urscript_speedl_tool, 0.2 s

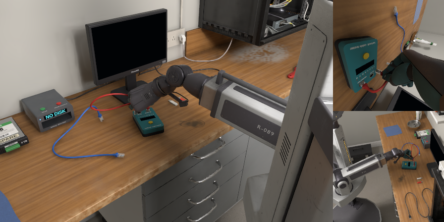R -105 557 904, -33 58 74, -78 27 -56, 0, tips 18 45 123, 24 53 121, 8 56 126, -8 30 73, -18 31 66. Camera 636, 0 54 84, 100 0 0

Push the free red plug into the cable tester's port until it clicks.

speedl(in_tool([-0.043, -0.008, -0.035, 0.00, 0.09, 0.03]), a=5)
rq_move(255)
set_thumb([0.000, 0.000, 0.000])
set_index([0.000, 0.000, 0.000])
set_middle([0.000, 0.000, 0.000])
set_ring([0.000, 0.000, 0.000])
set_little([0.000, 0.000, 0.000])
